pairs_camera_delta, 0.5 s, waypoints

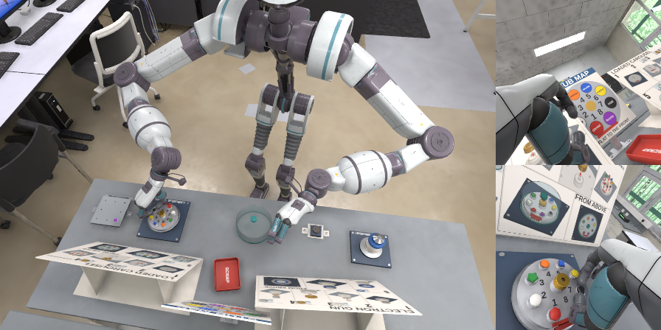R -376 183 1204, -3 61 79, -75 51 -42, 5, tips 24 39 133, 28 74 135, 9 56 78. L 83 250 965, -42 89 16, 39 2 92, 14, tips 24 -34 133, 26 -83 136, 9 -54 93. Camera 1104, -2 -59 -81

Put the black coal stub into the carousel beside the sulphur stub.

R: position x=-24 y=-16 z=-32 rotation rx=-0.1 ry=-2.9 rz=-3.9 grip=+8 thumb thumb_x=+0 thumb_y=-4 thumb_z=+1 index index_x=-2 index_y=+7 index_z=+0 middle middle_x=+0 middle_y=-1 middle_z=+11 | L: position x=+0 y=+0 z=+0 grip=+1 thumb thumb_x=+0 thumb_y=+1 thumb_z=+0 index index_x=+0 index_y=+0 index_z=+0 middle middle_x=+0 middle_y=+0 middle_z=+0
